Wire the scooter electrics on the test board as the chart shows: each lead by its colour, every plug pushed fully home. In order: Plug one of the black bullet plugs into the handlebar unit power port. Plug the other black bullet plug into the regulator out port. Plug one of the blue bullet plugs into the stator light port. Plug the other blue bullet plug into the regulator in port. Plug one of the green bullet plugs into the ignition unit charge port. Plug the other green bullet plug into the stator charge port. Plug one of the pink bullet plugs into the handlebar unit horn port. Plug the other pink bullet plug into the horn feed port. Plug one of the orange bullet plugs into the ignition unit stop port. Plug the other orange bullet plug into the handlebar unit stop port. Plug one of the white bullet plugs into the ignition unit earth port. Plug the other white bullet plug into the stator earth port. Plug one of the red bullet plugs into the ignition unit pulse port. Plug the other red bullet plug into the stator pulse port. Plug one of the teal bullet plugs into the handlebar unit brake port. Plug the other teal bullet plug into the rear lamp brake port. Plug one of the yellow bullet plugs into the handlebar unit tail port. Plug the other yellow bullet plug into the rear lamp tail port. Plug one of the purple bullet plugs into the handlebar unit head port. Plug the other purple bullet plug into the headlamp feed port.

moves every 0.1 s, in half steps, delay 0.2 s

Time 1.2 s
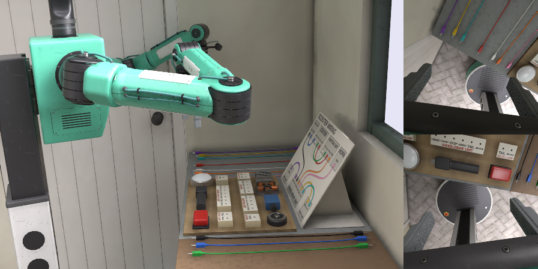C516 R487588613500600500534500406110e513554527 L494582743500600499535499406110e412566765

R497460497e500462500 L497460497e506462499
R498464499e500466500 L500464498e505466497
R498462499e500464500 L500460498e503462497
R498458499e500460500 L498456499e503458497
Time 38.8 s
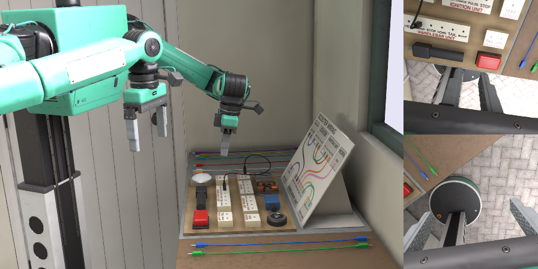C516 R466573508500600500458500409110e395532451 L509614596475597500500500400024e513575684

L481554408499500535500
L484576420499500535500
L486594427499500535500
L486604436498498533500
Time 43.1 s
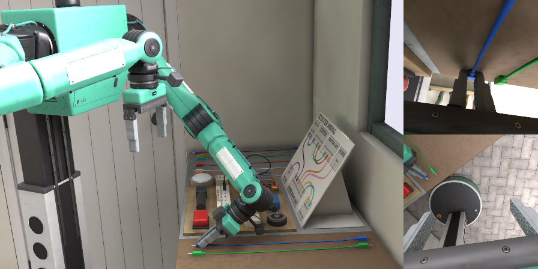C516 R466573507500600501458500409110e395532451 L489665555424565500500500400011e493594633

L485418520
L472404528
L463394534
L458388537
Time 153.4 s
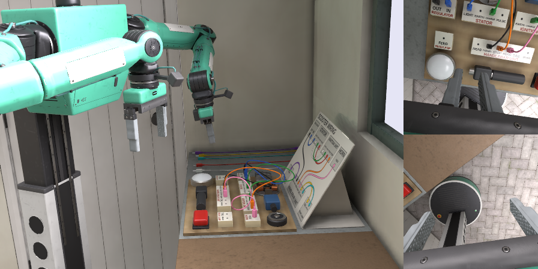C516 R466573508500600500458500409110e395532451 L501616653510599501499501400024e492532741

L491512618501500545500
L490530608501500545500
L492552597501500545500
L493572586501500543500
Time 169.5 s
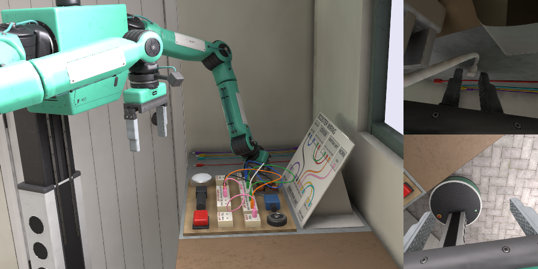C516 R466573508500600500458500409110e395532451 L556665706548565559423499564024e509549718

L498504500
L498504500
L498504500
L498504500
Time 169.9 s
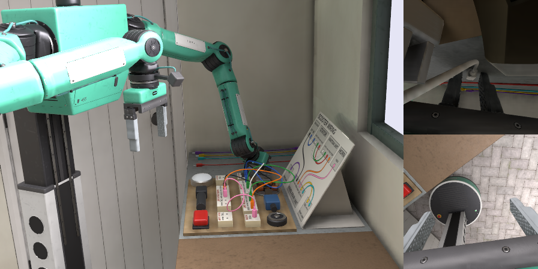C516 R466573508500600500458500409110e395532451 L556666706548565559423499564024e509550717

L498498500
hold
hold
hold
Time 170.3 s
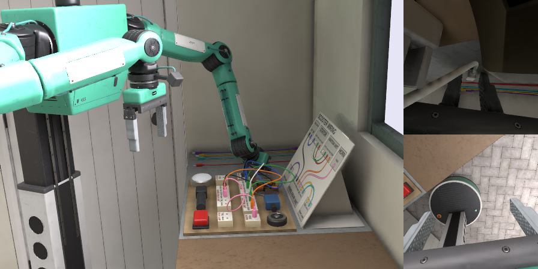C516 R466573508500600500458500409110e395532451 L556666706548565559423499564024e509550717

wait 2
L496498501500500500476
hold
L498500500
hold
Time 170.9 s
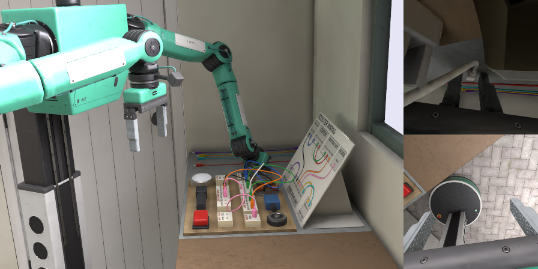C516 R466573508500600500458500409110e395532451 L556666706548565558423499564011e509550718

hold
hold
L498492499
L495482495500500498500
L492468492493494496500
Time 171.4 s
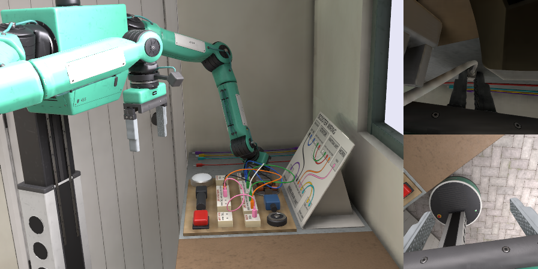C516 R466573508500600500458500409110e395532451 L556666706548565559423499564011e509550718

L491458490486488493500
L488450486474476488500
L487448481463464485500
L489450480452454483500
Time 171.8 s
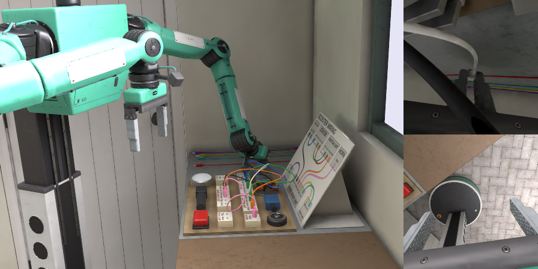C516 R466573508500600500458500409110e395532451 L554659704547568557419507559011e508546721

L488452478448446480500
L488454478448440482500
L488454478451436486500
L488454478452434489500e478470526
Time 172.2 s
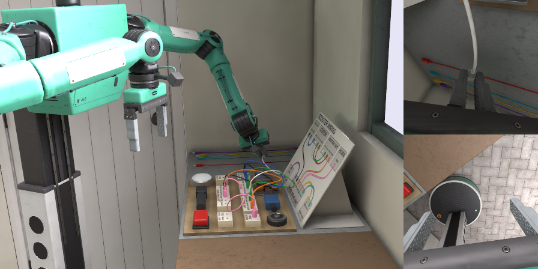C516 R466573508500600500458500409110e395532451 L552648699537582544407535511011e499538733

L488452478454434491500
L488452476457432492500
L486454479460430496500
L488454478463428499500
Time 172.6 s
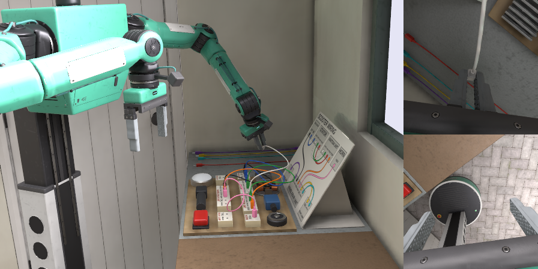C516 R466573508500600500458500409110e395532451 L550639695525591532416537460011e495533738

L488452476464426503500
L487446472467426506500
L483440465471428507500
L478440452476438510500
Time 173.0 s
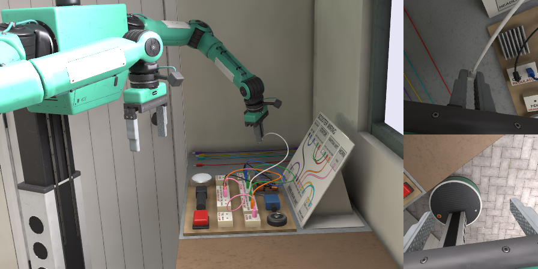C516 R466573508500600500458500409110e395532451 L548627689510599513458516411011e489528744

L469444436482450509500
L465460418487466499500
L460482407493480487500
L460514407497490470500e531514476
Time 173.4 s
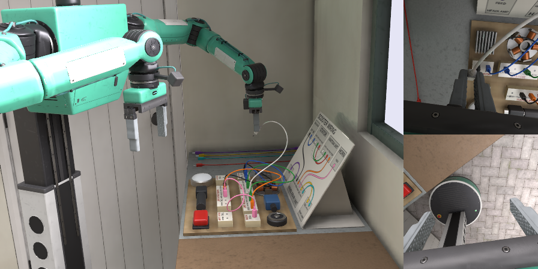C516 R466573508500600500458500409110e395532451 L542616676503600502495502400011e488527744

L462542415499496457500
L470564429499500447500
L476578444498502443500
L480584453499502447500
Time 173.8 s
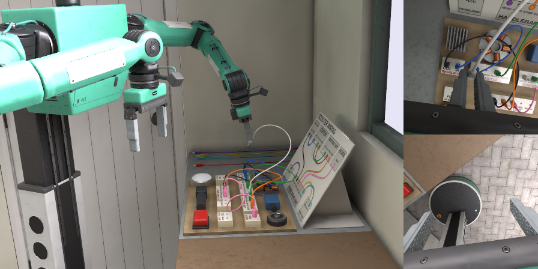C516 R466573508500600500458500409110e395532451 L535622659526597502500502400011e493529740

L482588461498500451500
L485580473498500461500e524580447
L488566485500502475500
L495546495
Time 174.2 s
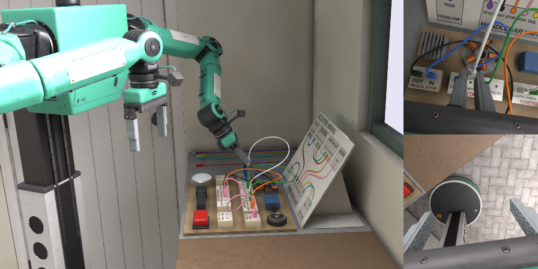C516 R466573508500600500458500409110e395532451 L531642649562579500500500400011e502549727

L498530500499500496500
L498514500
hold
L499500502
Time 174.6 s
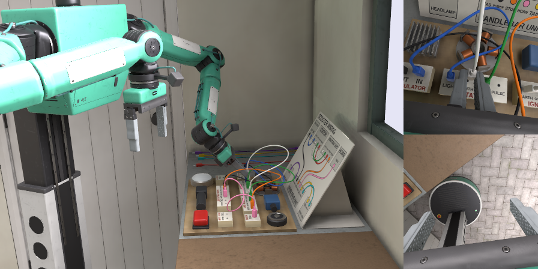C516 R466573508500600500458500409110e395532451 L531650648566575500500500400011e502554724

hold
hold
hold
hold
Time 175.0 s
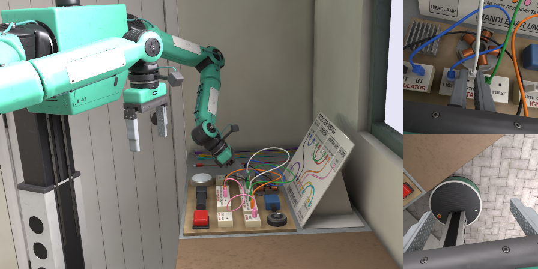C516 R466573508500600500458500409110e395532451 L531650648566575500500500400011e502555724

hold
hold
hold
L498502500
L498508500
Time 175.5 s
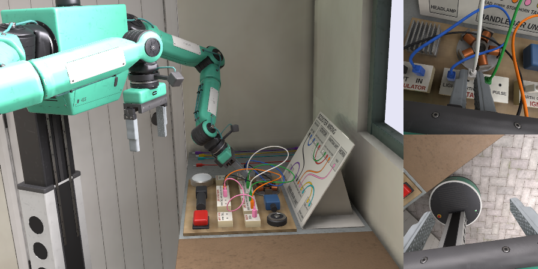C516 R466573508500600500458500409110e395532451 L531650648566575500500500400011e502555724

L498510500
L498510500
L498510500
L498510499
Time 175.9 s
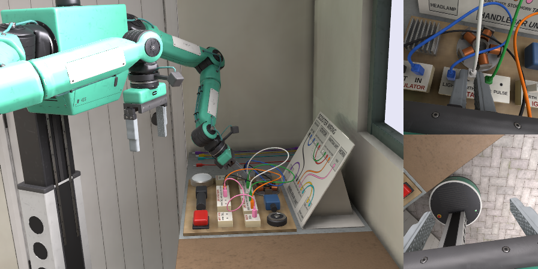C516 R466573508500600500458500409110e395532451 L531652648566575500500500400011e502556723

L498510499
L498512500
L500516500500500502500
L500514500
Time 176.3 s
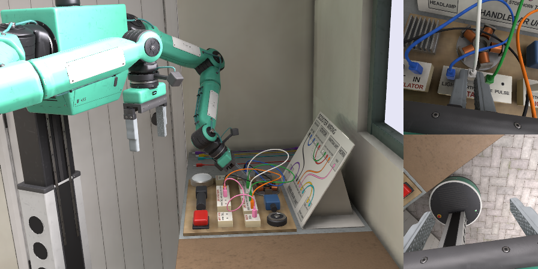C516 R466573508500600500458500409110e395532451 L530654648566575500500500400011e502557723

L500512500
L500516500
L500518502
L500518500
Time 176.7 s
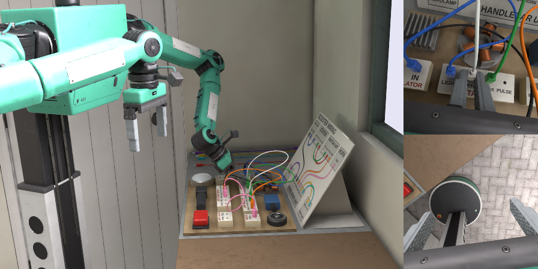C516 R466573508500600500458500409110e395532451 L530656648566575500500501400011e502558722

L500500500
hold
hold
hold
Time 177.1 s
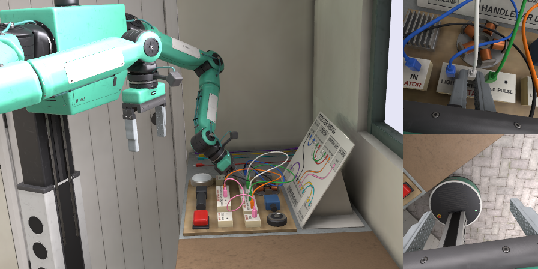C516 R466573508500600500458500409110e395532451 L530656648566575500500501400011e502559722

L500500500500500498500
hold
hold
L500498500
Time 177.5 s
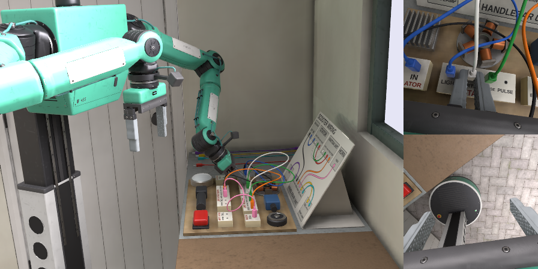C516 R466573508500600500458500409110e395532451 L530656648566575500500500400011e502559722

L500496500
hold
hold
L500496500500500500515
L500496500500500500507
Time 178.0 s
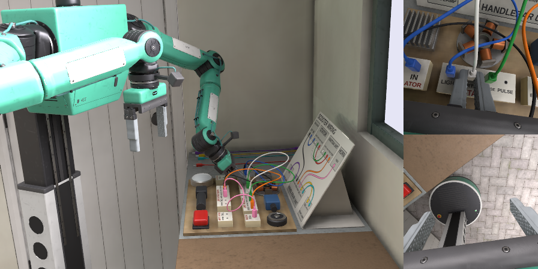C516 R466573508500600500458500409110e395532451 L530656648565576500500500400011e502559722

hold
L494492501
L488486501
L480472503
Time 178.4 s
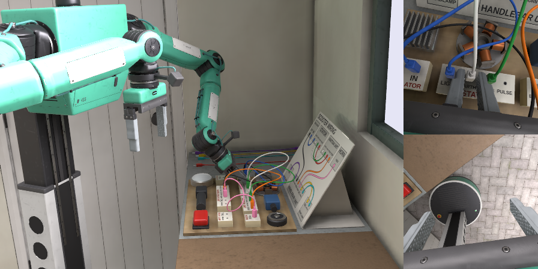C516 R466573508500600500458500409110e395532451 L531656648565576500500500400018e502558722

L472458505500500502500
L468438512501500510500
L469422522499500519506e487436545
L472406536499500529500e476410560
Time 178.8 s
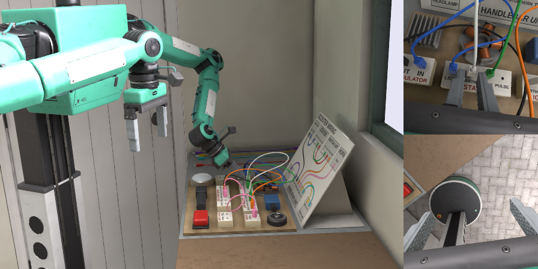C516 R466573508500600500458500409110e395532451 L526649649564577500500501400018e500554727

L477396547500500539500
L475398558499498546500
L472406567500498548500
L469426580500500548500
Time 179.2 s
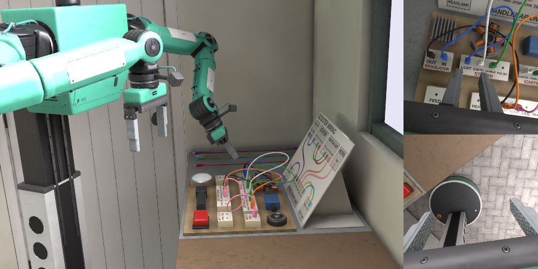C516 R466573508500600500458500409110e395532451 L521631656548588500500500400024e495538738

L464448594498500550500
L461472607498498550500
L457488616498498550500
L458504618498498550500
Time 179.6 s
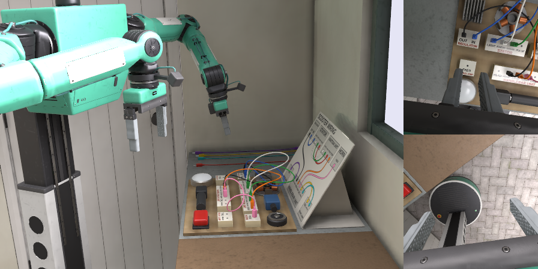C516 R466573508500600500458500409110e395532451 L514614675510600499501499400024e472519754

L459516614498498550500e464490513
L462538604500500549500e498504500
L466558593500500548500
L469580580500500549500
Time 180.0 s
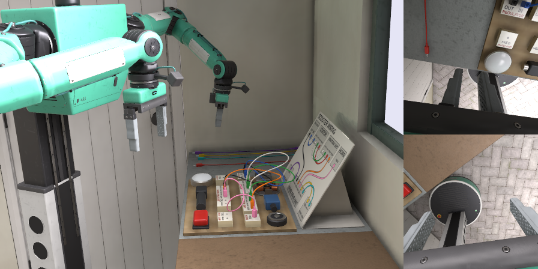C516 R466573508500600500458500409110e395532451 L505616700474597498502498400024e463515757

L474596570502500549500
L475602564501500545500
L472600559500500541500
L471588547502500532500
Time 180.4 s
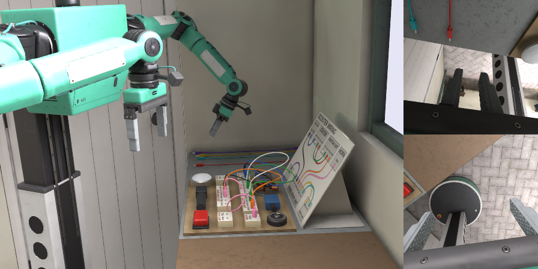C516 R466573508500600500458500409110e395532451 L500632715445583497503499400024e474521753

L471572532502500522500e555560455
L476548518501500512500e535542468
L484528508
L488512501
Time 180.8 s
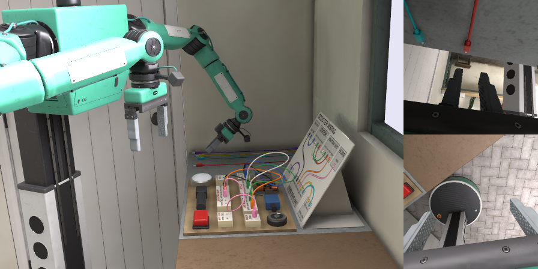C516 R467573508500600500458500409110e395532451 L494653726424565497504499400024e490538742

L494502500
L498498500500500500500
hold
hold
